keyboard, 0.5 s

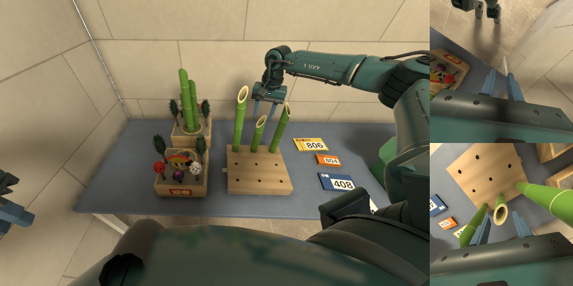R 190 374 517, 0 100 0, -94 0 33, 48. L -349 293 91, 1 100 0, -93 1 -37, 24. Base. Head -22 46. Camera 638, 0 72 70, 100 0 0

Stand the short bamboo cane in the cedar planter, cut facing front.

R> f55 x7
